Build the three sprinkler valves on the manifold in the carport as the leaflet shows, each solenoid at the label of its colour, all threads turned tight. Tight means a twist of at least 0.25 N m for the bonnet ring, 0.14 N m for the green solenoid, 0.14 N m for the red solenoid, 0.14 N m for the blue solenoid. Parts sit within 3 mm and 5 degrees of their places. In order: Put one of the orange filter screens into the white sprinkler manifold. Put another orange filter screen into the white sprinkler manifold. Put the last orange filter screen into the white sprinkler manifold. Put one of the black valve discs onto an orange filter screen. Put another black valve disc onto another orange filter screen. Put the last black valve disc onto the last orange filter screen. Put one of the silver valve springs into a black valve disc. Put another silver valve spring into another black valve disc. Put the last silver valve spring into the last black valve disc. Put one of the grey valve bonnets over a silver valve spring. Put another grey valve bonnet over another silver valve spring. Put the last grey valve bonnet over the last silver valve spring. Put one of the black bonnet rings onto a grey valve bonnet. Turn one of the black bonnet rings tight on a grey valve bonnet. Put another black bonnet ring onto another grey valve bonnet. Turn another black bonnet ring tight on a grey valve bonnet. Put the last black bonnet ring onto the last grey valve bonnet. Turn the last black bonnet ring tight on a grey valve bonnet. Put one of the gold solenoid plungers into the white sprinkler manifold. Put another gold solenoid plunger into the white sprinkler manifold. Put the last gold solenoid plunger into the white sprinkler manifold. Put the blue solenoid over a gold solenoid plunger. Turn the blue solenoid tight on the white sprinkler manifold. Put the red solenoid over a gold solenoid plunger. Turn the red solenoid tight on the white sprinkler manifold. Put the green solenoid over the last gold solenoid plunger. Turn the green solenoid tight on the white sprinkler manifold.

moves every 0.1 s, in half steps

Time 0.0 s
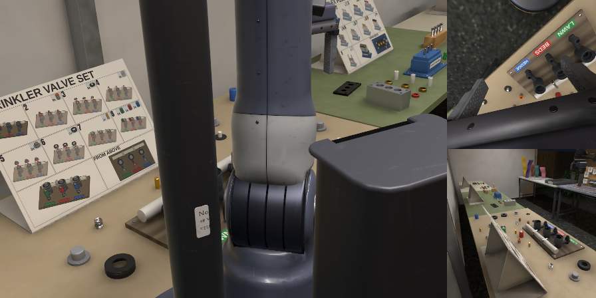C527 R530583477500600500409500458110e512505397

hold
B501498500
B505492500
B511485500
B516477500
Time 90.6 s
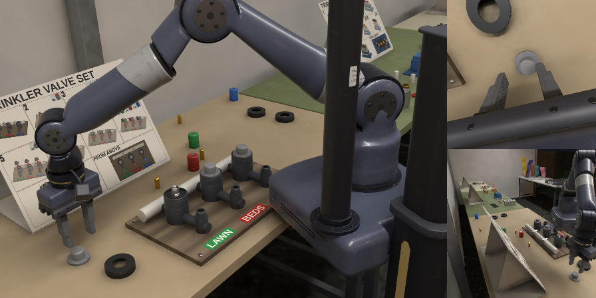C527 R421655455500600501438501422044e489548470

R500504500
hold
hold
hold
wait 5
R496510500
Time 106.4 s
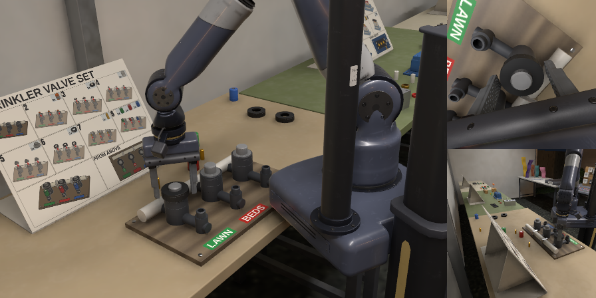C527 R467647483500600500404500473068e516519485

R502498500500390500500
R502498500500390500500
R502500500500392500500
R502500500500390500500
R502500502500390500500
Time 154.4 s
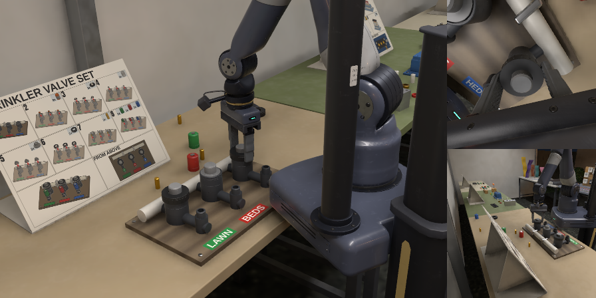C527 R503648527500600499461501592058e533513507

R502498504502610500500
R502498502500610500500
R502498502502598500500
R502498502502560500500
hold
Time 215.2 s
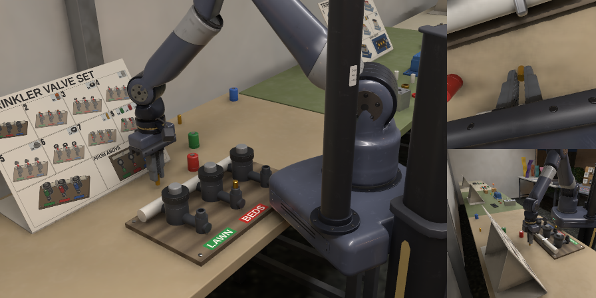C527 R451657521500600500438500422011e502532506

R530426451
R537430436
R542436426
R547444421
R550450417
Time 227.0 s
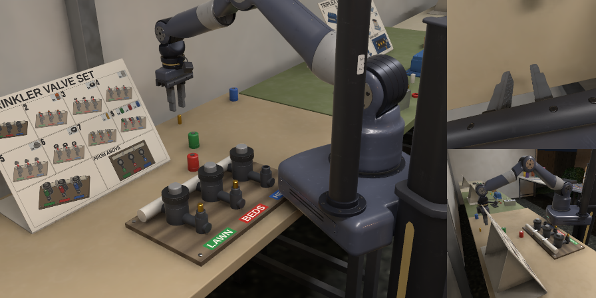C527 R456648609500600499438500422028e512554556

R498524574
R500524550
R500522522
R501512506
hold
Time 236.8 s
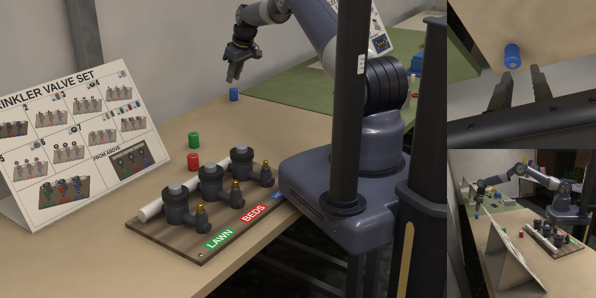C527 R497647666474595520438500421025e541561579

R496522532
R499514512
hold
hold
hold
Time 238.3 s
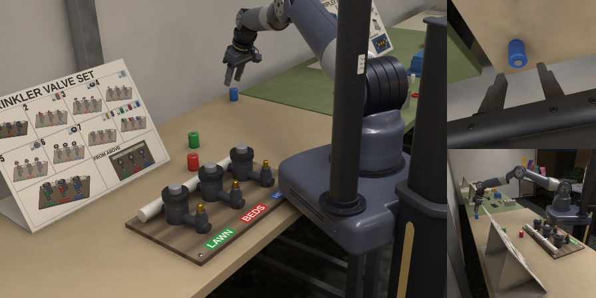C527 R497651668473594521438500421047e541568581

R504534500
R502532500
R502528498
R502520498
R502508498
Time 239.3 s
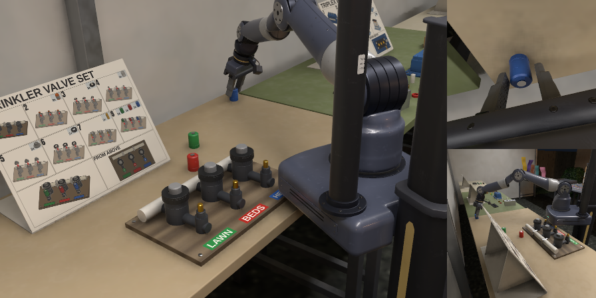C527 R497660668473594521438500421036e541573583

hold
hold
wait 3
R502478496
R502458486500502500500
R503456454500512500500
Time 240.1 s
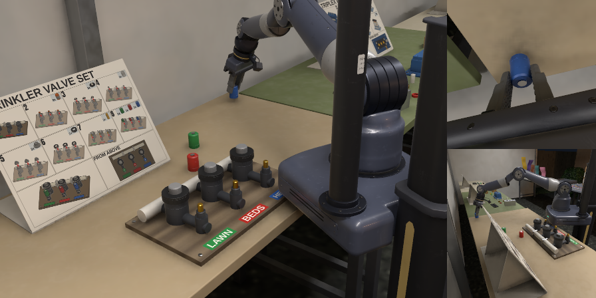C527 R497656667473594521438500422030e541568581

R505466420500520500500
R505470402500524500500
R505476398500526500500
R506480396498526500500
R506480394498526500500
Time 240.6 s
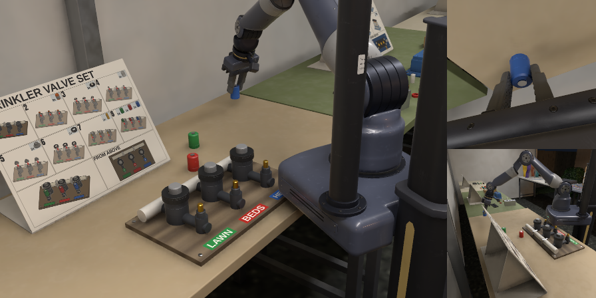C527 R499648642479594527422500438030e540541566

R508482392494526497500
R508482390489526495500
R508482392485524492500
R508482392483524492500
R508480390483526492500
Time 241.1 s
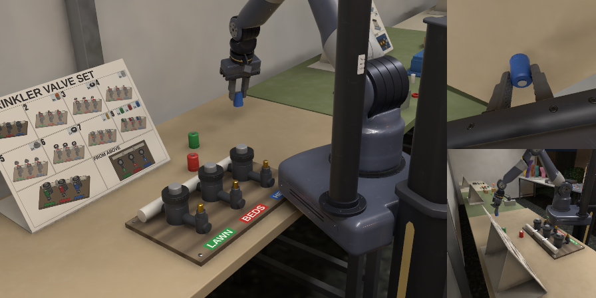C527 R501643613490597522409500458030e540526550

R508480390481526494500
R507480388481526494500
R506480390482526496500
R506480392482526496500
R505480388484526498500
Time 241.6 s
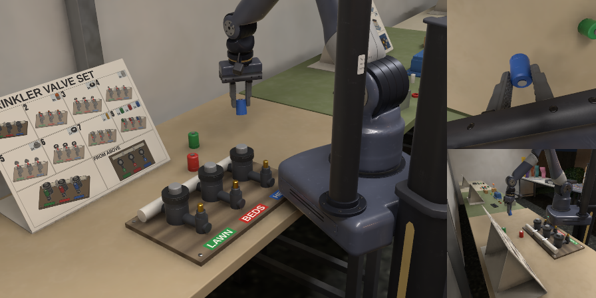C527 R504638583499600508402500482030e542517535

R504482392492526499500
R504480396502526500500
R503478398514526500500
R503478398520526500500
R505480400524526499500
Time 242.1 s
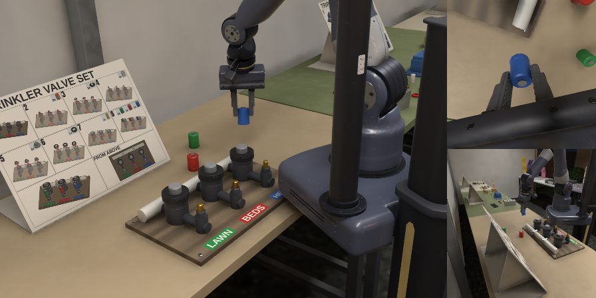C527 R505633554501599515400500507030e548509516

R507480402525526497500
R507480404523526496500
R506486412519524496500
R505502438510518497500
R502514468502510498500
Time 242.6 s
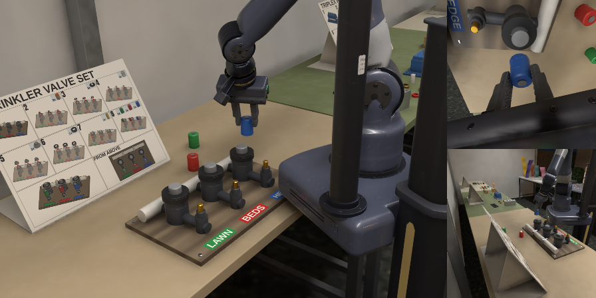C527 R507629531509594533404500527030e552507503

R501514488
R500504496500502500500
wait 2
R502500502
hold
B496499500
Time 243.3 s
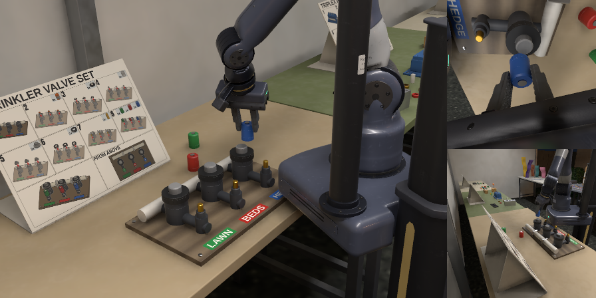C527 R507631529510594533404500529030e550507503

B484496500
B471492500
B464491500
B468492500
B481495500
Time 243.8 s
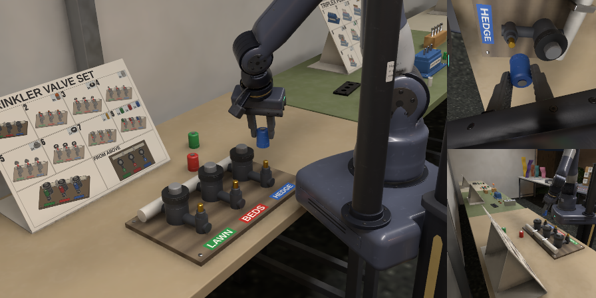C527 R517631518510594533404500529030e559507492

hold
hold
hold
hold
R502500500
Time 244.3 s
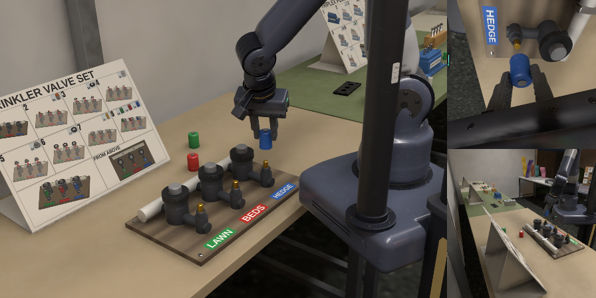C527 R517631517510594533404500529030e560507491

R502510500
R502520498
R500530496
R498536496498500502500
R500536498
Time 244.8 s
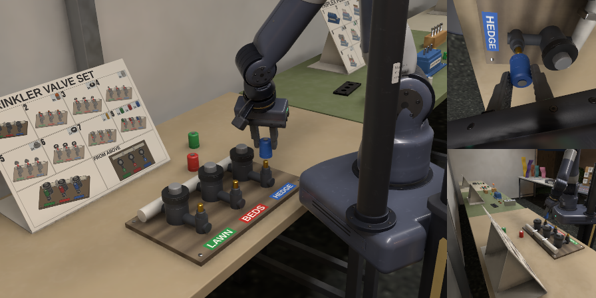C527 R517638516510594532404500529030e553509492

R502534500
R502526500
R502516500
R502510500
R502508500
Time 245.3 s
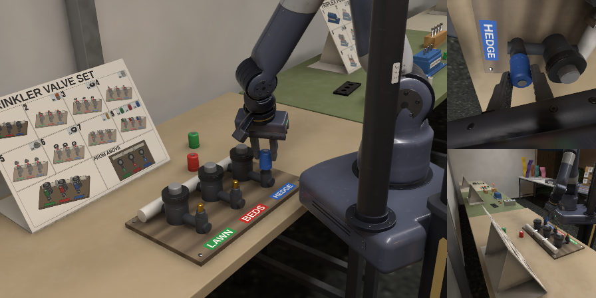C527 R517644516510594532404500529030e546512493

R502506500
hold
hold
R502498500
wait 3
R502500500500500500511
hold
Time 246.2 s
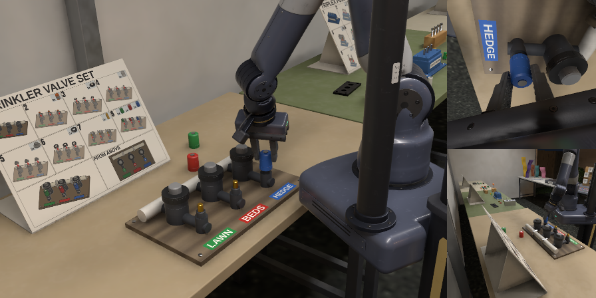C527 R517645516510594532404500529034e545512493

hold
hold
R502500500496500502500
R502502498483500504500
R500504498475500507500
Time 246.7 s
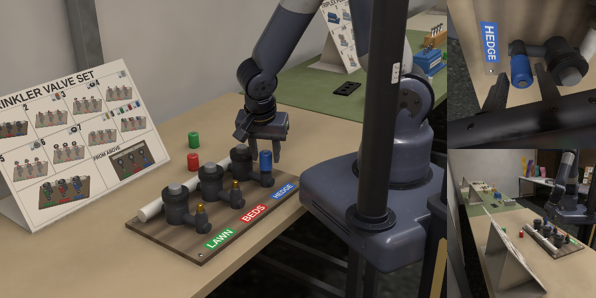C527 R517645516509596527404501529041e546512494

R500504500473500511500
R500504498471500511500
R502502498471500509500
R500500500475482507500
R500500500488442503500
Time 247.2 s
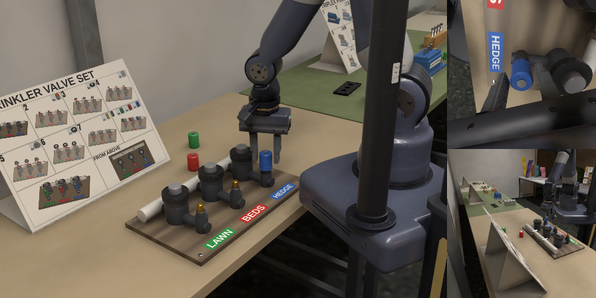C527 R517646516501600501403500525041e550511501

R500500498496410502500
R500500498500398500500
R502498500500394500500
R502498500500394500500
R502500500500394500500
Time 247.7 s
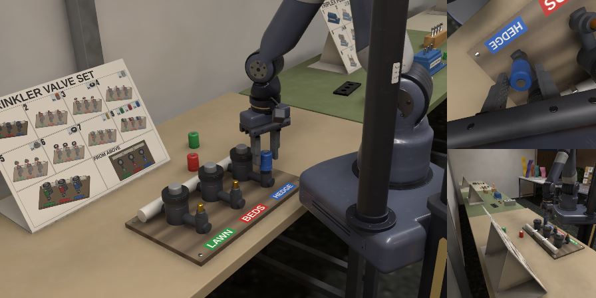C527 R517646515500600500422500437041e550511501

R502500500502396500500
R502500500502396500500
R502498500500396498500
R502500500500398498500
R502500500500398500500
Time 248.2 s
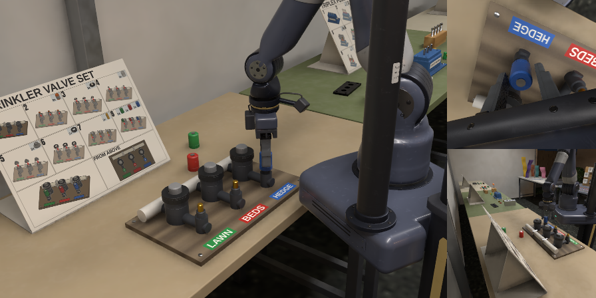C527 R517646515500600500509500400041e550511501

R502500500500396500500
R502498500500396500500
R502498500500396500500
R502498500500396500500
R502500500500396500500
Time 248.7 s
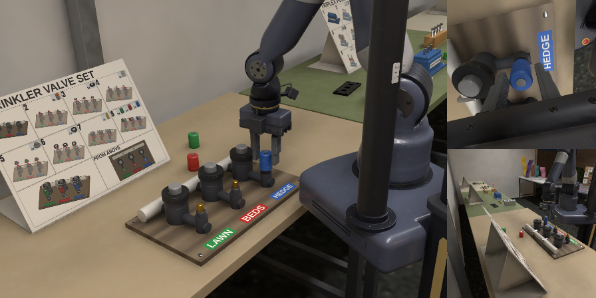C527 R517646515500600500588499452041e550511501

R500500502502396500500
R502500502502396500500
R502500500500396500500
R502498500500394500500
R502498500500398500500
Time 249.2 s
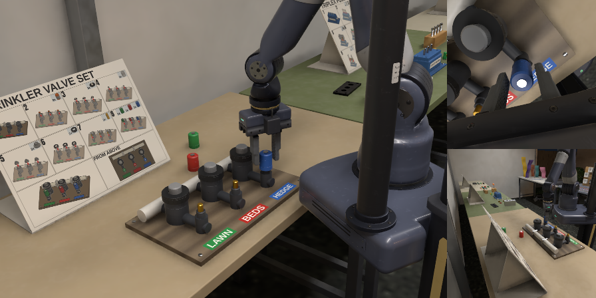C527 R517646516500600500588500547041e550511501

R502500500500412500500
R502500500500452500500
hold
hold
R502500500500502500481
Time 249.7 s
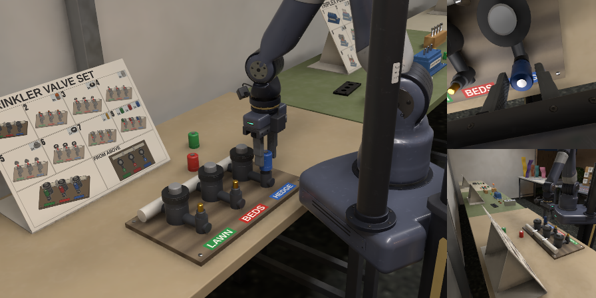C527 R517646516500600500562500578041e550511501

hold
hold
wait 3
R500498500500500500490
R500498500500502500500
R500498500500534502500
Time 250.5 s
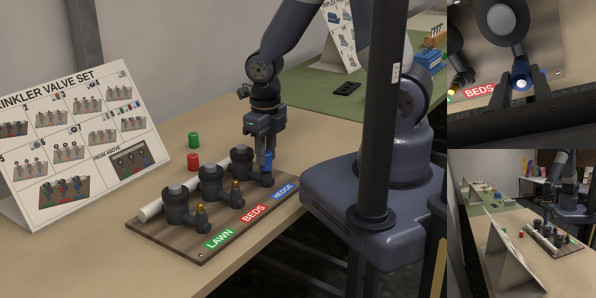C527 R517646516500600500563500578029e550511501

R500498500500578502500
R500498500500602500500
R500498500500608502500
R500498500500610502500
R500498500500612502500
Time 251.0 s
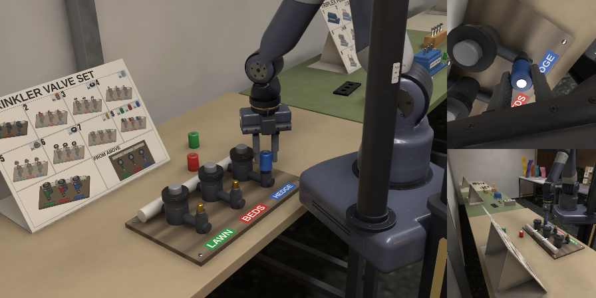C527 R517646516501600500600499500029e550511501

R500498500500612502500
R500498500500608502500
R500498500500610502500
R500498500500612502500
R500498500500610502500
